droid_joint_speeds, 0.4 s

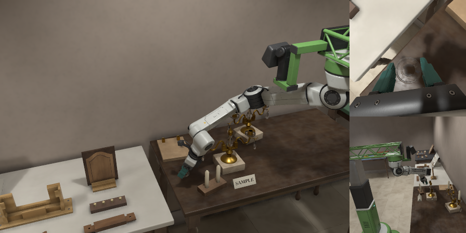R joints -27 72 -103 68 -127 55 59, 622 566 865, 29 37 -88, 79 -62 0, 55. Torso joints 520. Base. Camera -653 1020 1947, 83 -27 -49, -33 -94 -3

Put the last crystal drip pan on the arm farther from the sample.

[0.30, 0.34, 0.10, 0.57, 0.18, 0.34, 0.07, 0.44, 0.000, 0.000, 0.000, 0.000]
